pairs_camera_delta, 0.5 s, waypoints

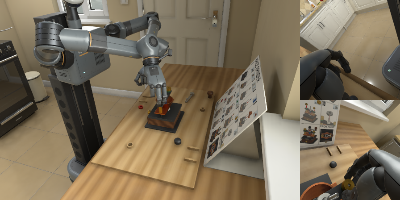R 40 -4 886, 7 86 51, 17 50 -85, 18, tips 15 30 123, 25 66 124, 6 64 124, -13 42 57. L -20 -87 1225, 7 85 53, 78 -38 50, 30, tips 17 -15 108, 27 -78 109, 6 -44 74, -13 -40 66. Base. Camera 610, -7 -85 -52

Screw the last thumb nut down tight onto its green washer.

R: position x=-1 y=+1 z=+0 rotation rx=-2.2 ry=-30.7 rz=-18.0 grip=+8 thumb thumb_x=-1 thumb_y=-4 thumb_z=-1 index index_x=+0 index_y=+5 index_z=+0 middle middle_x=+0 middle_y=+5 middle_z=+0 ring ring_x=+0 ring_y=-1 ring_z=+1 | L: position x=+0 y=+0 z=+0 grip=+1 thumb thumb_x=+0 thumb_y=+1 thumb_z=+0 index index_x=+0 index_y=+0 index_z=+0 middle middle_x=+0 middle_y=+0 middle_z=+0 ring ring_x=+0 ring_y=+0 ring_z=+0 | base forward=+0 left=+0 turn_left=+0.0
